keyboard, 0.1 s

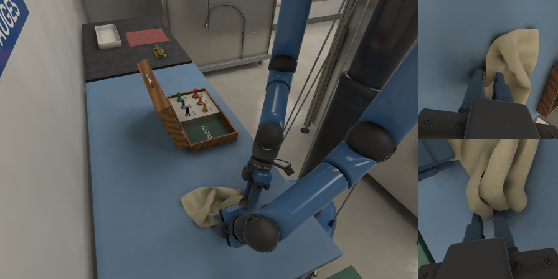R 124 669 411, -21 89 -41, -13 39 91, 20. L 27 668 342, -35 78 51, -24 -61 76, 20. Base. Camera 691, -1 69 72, 100 1 0

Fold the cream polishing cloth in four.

R> f1 s1 x8 L> x8
